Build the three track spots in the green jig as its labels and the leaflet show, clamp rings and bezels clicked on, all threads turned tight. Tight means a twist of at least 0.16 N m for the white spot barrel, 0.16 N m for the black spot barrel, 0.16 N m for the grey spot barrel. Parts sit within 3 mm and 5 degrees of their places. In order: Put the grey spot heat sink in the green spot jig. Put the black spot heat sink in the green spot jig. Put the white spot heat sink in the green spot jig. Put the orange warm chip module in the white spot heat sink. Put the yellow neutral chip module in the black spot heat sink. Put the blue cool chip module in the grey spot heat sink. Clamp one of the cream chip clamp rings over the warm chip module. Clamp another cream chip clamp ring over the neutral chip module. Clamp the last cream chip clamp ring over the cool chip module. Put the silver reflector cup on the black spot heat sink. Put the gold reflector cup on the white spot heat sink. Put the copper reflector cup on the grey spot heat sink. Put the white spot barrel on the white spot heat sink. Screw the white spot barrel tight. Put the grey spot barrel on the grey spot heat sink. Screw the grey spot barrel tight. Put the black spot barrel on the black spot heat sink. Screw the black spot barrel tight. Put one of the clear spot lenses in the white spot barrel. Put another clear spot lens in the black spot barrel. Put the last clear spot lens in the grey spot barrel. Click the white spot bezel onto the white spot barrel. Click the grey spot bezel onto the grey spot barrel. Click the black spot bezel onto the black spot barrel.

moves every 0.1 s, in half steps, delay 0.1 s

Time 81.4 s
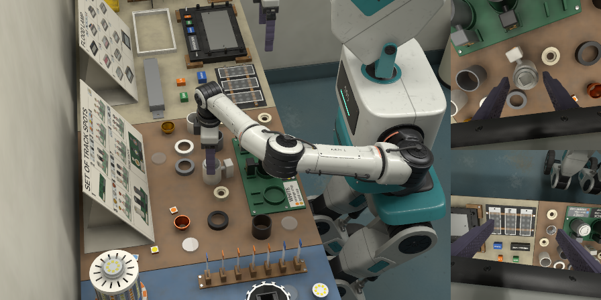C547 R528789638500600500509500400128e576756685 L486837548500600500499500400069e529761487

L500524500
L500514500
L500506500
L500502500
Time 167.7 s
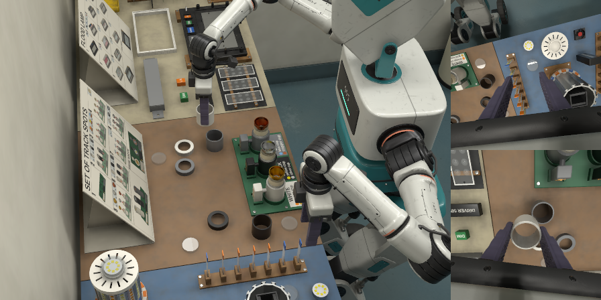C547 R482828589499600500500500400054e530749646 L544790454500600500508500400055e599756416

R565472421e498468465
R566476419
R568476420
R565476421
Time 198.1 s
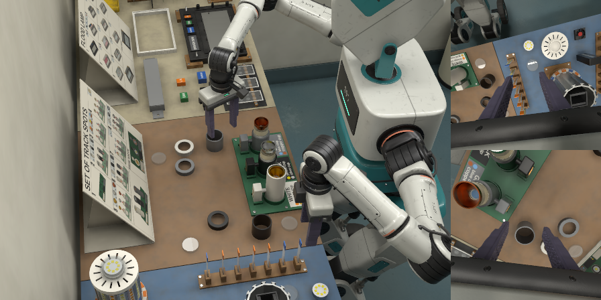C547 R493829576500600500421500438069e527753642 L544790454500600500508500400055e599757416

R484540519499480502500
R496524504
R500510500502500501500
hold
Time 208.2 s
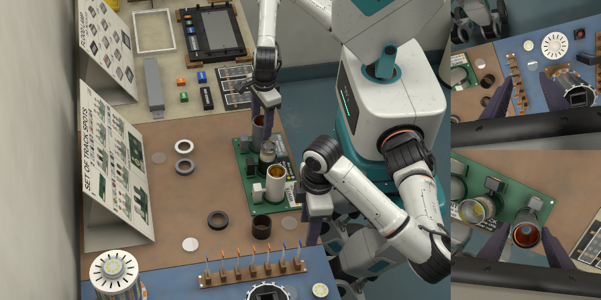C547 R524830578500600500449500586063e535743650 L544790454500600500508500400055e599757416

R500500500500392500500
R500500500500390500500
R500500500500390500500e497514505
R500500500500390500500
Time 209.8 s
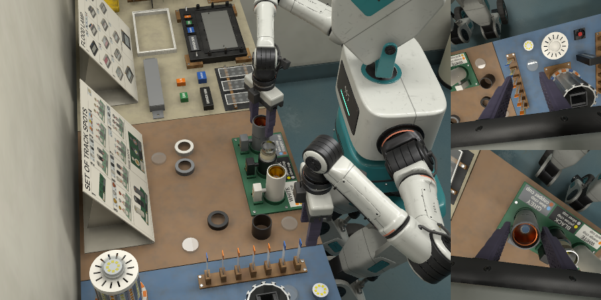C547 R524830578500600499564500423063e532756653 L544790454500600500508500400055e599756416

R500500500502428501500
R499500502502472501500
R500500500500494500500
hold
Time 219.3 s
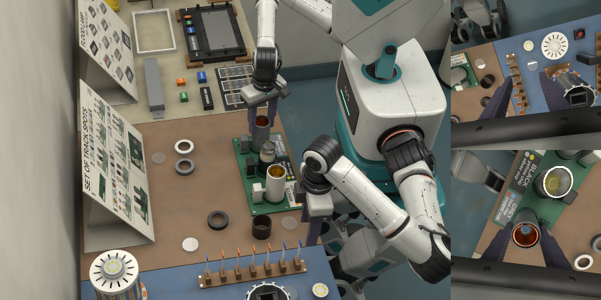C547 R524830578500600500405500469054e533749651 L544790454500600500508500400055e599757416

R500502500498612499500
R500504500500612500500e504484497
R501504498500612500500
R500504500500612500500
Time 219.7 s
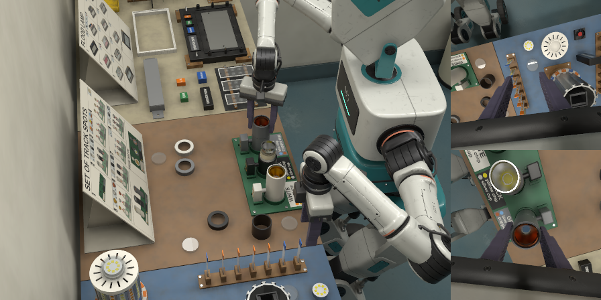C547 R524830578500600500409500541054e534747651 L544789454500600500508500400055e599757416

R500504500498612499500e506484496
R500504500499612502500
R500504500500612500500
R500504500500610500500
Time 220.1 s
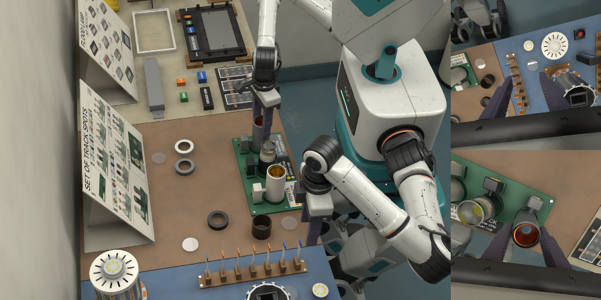C547 R524830578500600500470500595054e535743650 L544790454500600500508500400055e599757416

R500504500500610500500e506478492
R500504500500612500500
R500504500500612500500
R500504500500612500500
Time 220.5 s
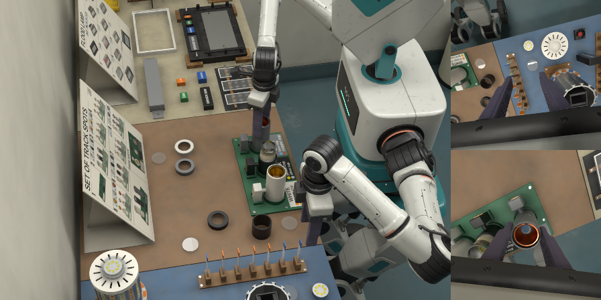C547 R524830578500600500550500586054e536739648 L544790454500600500508500400055e599757416

R500504500500612500500e508476488
R500504500500602500500
R500504500500560500500
R500504500500520500500
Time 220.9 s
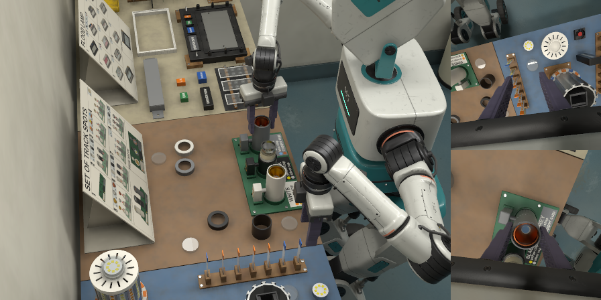C547 R524830578500600500598500517054e538734646 L544790454500600500508500400055e599757416

hold
hold
R500500500500500500500
hold
hold
hold
R500500500500500500510
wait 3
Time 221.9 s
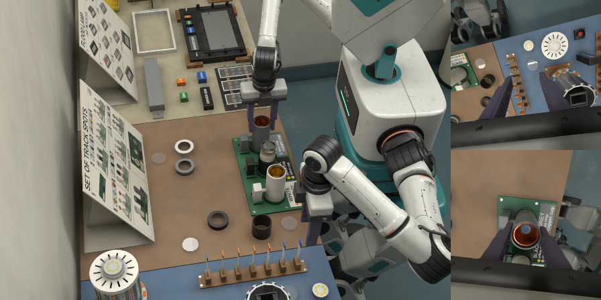C547 R524830578500600500599500513054e538734646 L544790454500600500508500400055e599757416

hold
hold
R500500500500496500500
R500502500500474500500
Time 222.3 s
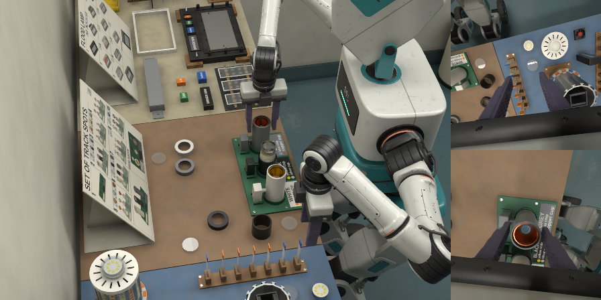C547 R524830578500600500599500513064e538734646 L544790454500600500508500400055e599757416

R500502500500446500500
R500502500500418500500
R500500500499400502500
R500500500499390502500e495518509
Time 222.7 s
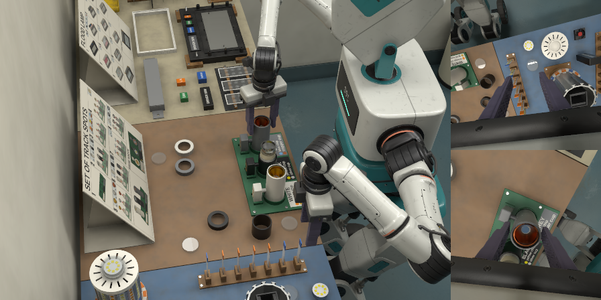C547 R524831578500600500582500557064e536738648 L544790454500600500508500400055e599757416

R500500500500388500500
R498500499500388500500
R500500500500388500500
R500500500500388500500e496516504
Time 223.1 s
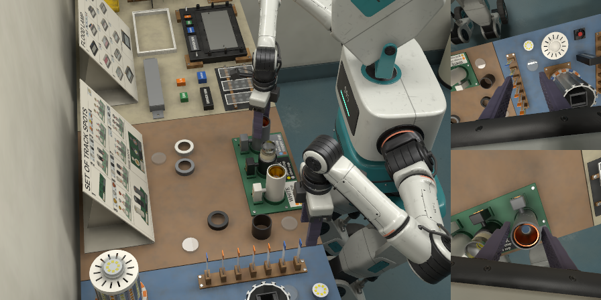C547 R524831578500600500523500597064e535741649 L544790454500600500508500400055e599757416

R500500500500390500500
R500500500500390500500
R500500500499388502500
R500500500499388502500e497512505
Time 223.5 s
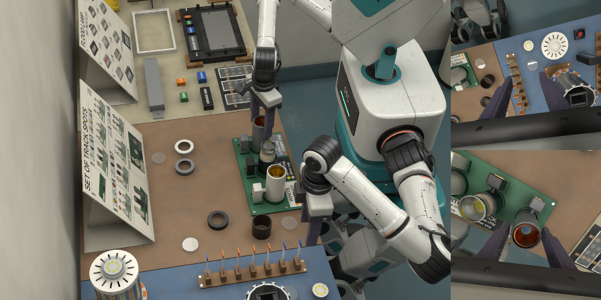C547 R524831578500600500443500582064e534746651 L544790454500600500508500400055e599757416

R500500500500388500500
R500500500500388500500
R500500500500390500500
R500500500500390500500e497510501
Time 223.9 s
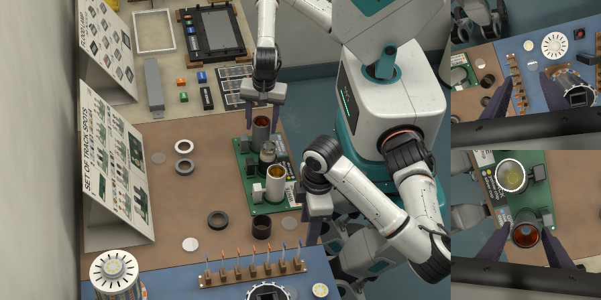C547 R524831578500600499400500502064e533750652 L544790454500600500508500400055e599757416

R500500500502388501500
R500500500502388501500
R500500500500388500500e497512501
R500500500500388500500
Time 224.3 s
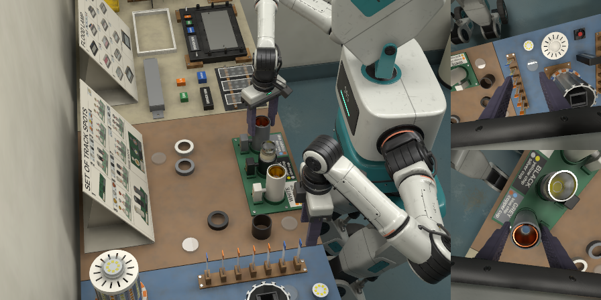C547 R524831578500600500432500427064e532753652 L544790454500600500508500400055e599757416

R500500500500388500500
R500500500500388500500e497512501
R500500500500390500500
R500500500502390501500
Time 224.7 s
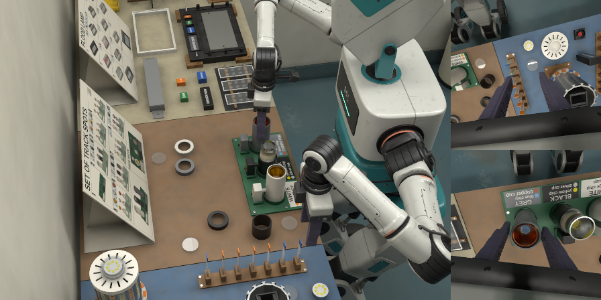C547 R524830578500600499499499400064e532755653 L544789454500600500508500400055e599757416

R500500500502388501500e497508501
R500500500500388500500
R500500500500394500484
R500500500500430500500
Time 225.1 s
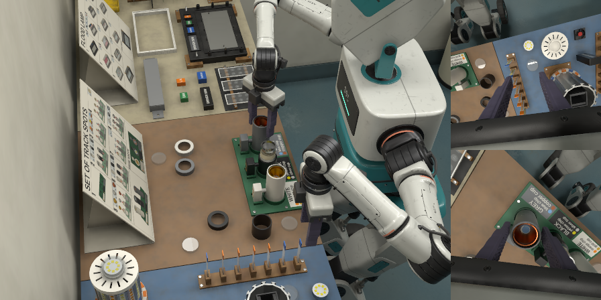C547 R524830578500600500574500432064e532757653 L544790454500600500508500400055e599757416

hold
R500500500500496500500
hold
hold
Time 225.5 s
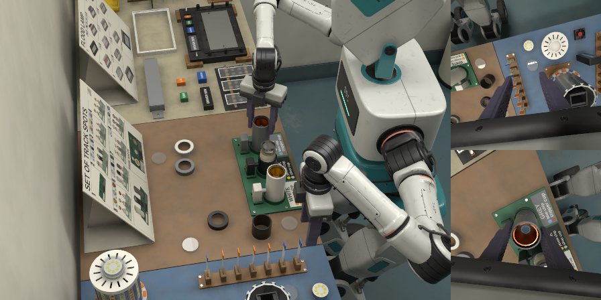C547 R524830578500600500591500458054e531759653 L544790454500600500508500400055e599757416

R500500500500504500500
R500500500500526500493e501492498
R500502500500554500504
R500502500500582500500
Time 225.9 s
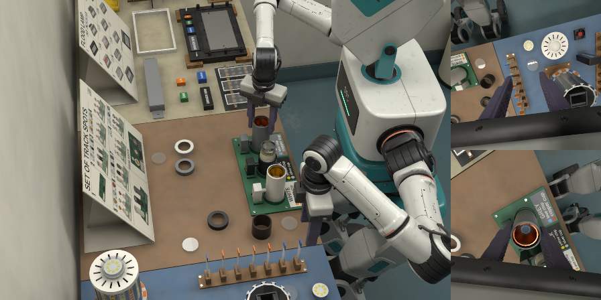C547 R524830578500600500584500446054e531758653 L544789454500600500508500400055e599757416

R500502500500604500500e502488496
R500502500500614500500
R500502500500616500500
R500504500500616500500e502486496
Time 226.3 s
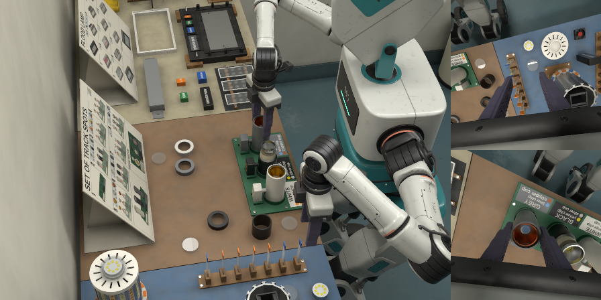C547 R524831578500600500533500406054e532756653 L544790454500600500508500400055e599757416

R500504500500616500500
R500504500500616500500
R500504500500616500500e503486499
R500504500498616499500
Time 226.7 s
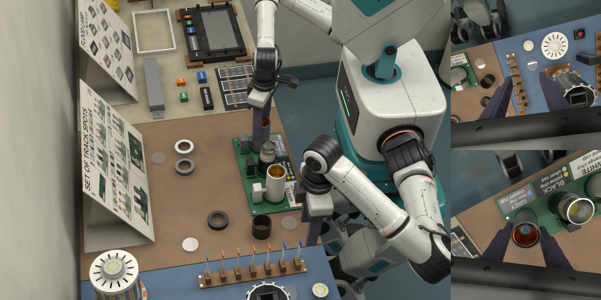C547 R524831578500600500449500414054e532753652 L544790454500600500508500400055e599757416

R500504500498616499500
R501504498500616500500e502486496
R501504498500616500500
R500504500498616499500e505484498
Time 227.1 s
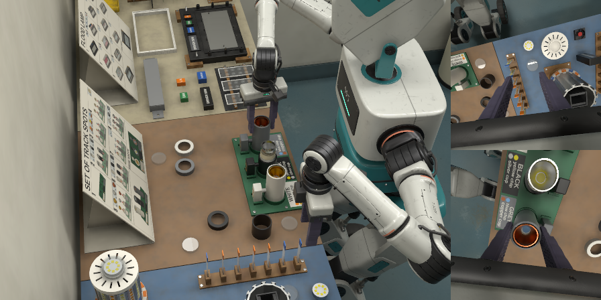C547 R524831578500600500401500484054e533750652 L544790454500600500508500400055e599757416

R500504500498614499500
R501504498500594500500
R500504500500572500500
R500504500498560499500
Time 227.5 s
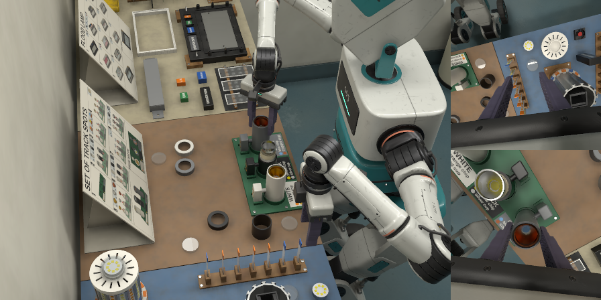C547 R524831578500600500420500560054e534747651 L544790454500600500508500400055e599757416

R500504500500558500500e504488497
R500504500500558500500
R500502500500556500500
R500502500500538500500
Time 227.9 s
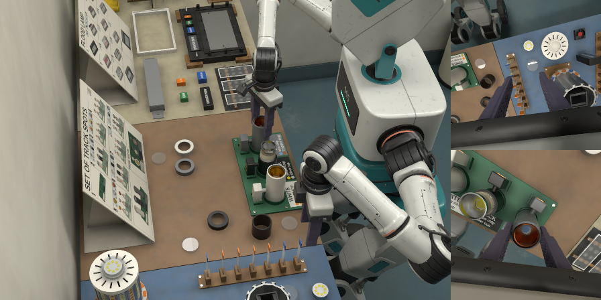C547 R524831578500600500452500588054e534745650 L544790454500600500508500400055e599757416

hold
R500502500500506500500
hold
R500502500500504500512 L499500502500500500514
L494508512
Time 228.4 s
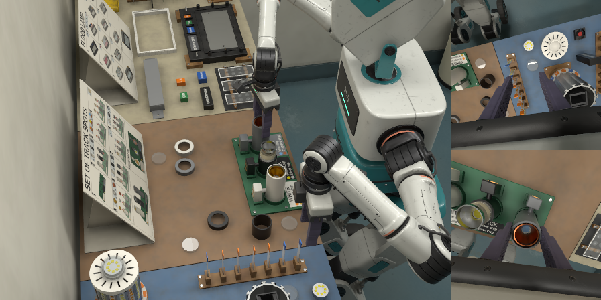C547 R524831578500600500467500594054e534745650 L544790454500600500508500400055e599757416

R500500500 L486518527
R500484500 L476530546500498500500
R499460502 L467542564500496500500e463466515
R498436508500492500500 L462548575500496500500e454458519
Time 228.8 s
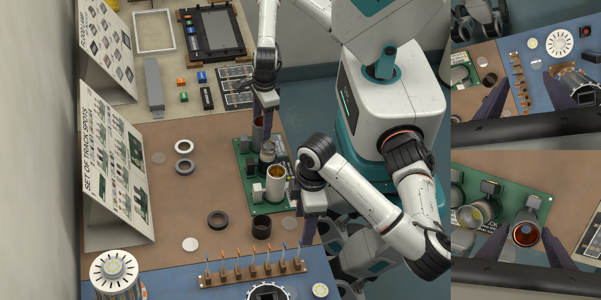C547 R524828578500600500468500595066e536743651 L540794462500600500509500400069e593752418

R501418516500480500500 L462548579500496500500e445462524
R503420538500458500500 L462550579502494501500e438468529
R505432556500436500500 L460552578502494501500e436470533
R506450564501424498500 L461556577502496501500e432476537
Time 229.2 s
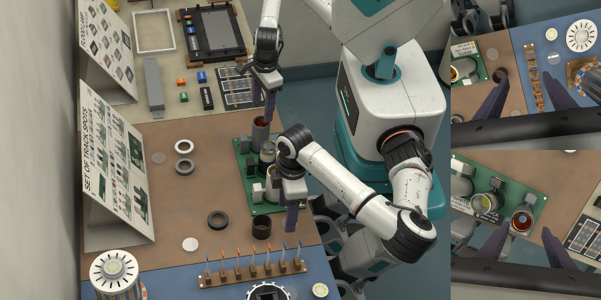C547 R524814582499600500453500588066e541740656 L533804476501600499513499401069e583746423

R505464561503420499500 L463562573501496503500e431486539
R503474555502420501500 L466570566501496503500e434496538
R502478553500420500500 L471576557e439504536
R503480551501418498500 L476582544504498502500e450514528
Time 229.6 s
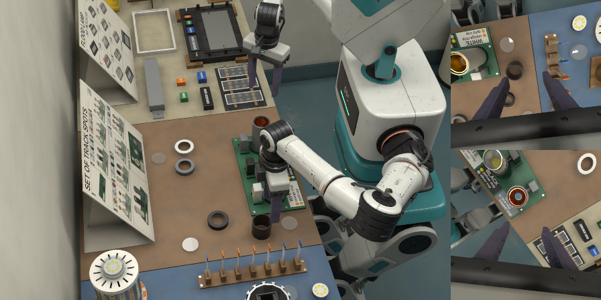C547 R525805595499600499412500547066e549744667 L525817492501600499516499401069e568742432

R504482549503418499500 L483584529
R503484547502420501500 L491568513502498501500
R502484548502420501500 L497548505
R504484549502420501500e528516521 L499526502
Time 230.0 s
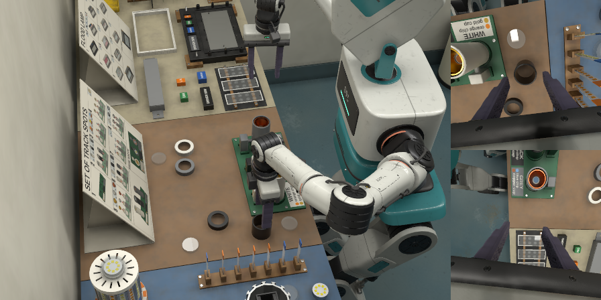C547 R526801606500600499401499488066e555750674 L521834499501600500517500401069e558746437

R504484549503420499500e529514522
R504482549501418498500e528518521
R503482551500418500500e529520519
R504482554502420501500
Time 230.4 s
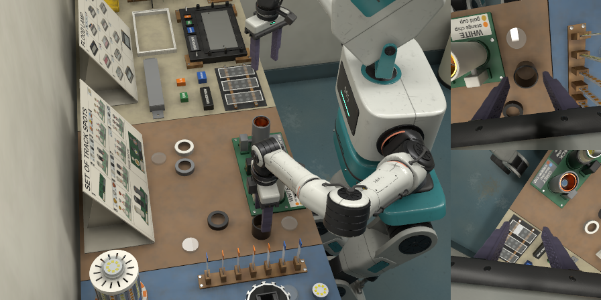C547 R527797617500600499425499433066e561755679 L521837499500600500517500401069e557747437

R503480555502420501500
R503480555502426501500
R503482555503434499500e537498515
R503484551503444499500e541486512
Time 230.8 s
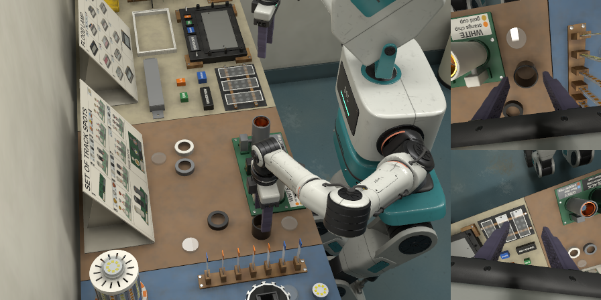C547 R527793629499600499475499403066e568759683 L521837499500600500517500401069e557747437

R505484543500458500500e540484509
R502490530500474500500e529488506
R500496513502488501500
hold
